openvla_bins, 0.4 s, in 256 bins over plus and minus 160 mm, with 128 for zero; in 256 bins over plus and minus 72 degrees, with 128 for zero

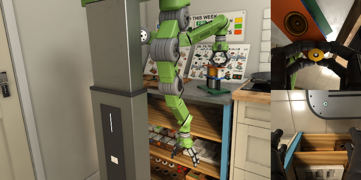R 291 409 1276, 6 97 25, -76 -12 63, 126, tips 18 -74 147, 18 74 147, -18 74 147, -18 -74 147. L 504 -141 1303, 5 97 25, 91 6 -41, 1, tips 19 8 130, 18 -9 131, -18 -8 130, -18 9 131. Base. Camera 1247, -6 -97 -25

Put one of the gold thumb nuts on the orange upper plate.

128 128 128 128 128 128 255 128 128 128 128 128 128 128 128 128 128 128 128 128 129 128 128 132 129 26 128 134 129 128 122 128 128 122 128 128 134 128 128 128 128
